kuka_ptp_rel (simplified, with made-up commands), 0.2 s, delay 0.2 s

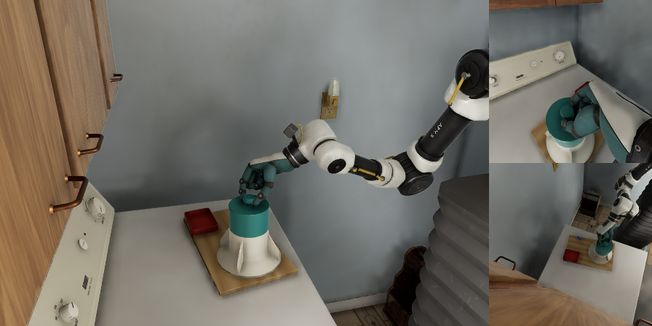R joints -2 27 122 5 -71 82, 477 -341 185, 50 35 -79, 58 -82 0, 12, tips 15 28 124, 16 66 125, 6 44 66, -9 40 59, -21 39 53. Torso joints 459. Base. Camera 693 427 634, -23 -88 -40, -97 26 0

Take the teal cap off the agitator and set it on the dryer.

PTP_REL {A1 0.20, A2 0.07, A3 0.17, A4 0.10, A5 -0.35, A6 -0.01}
GRIP(0.0)
SET_thumb({thumb_x 0.4, thumb_y 1.2, thumb_z 0.7})
SET_middle({middle_x 0.0, middle_y 1.0, middle_z -1.5})
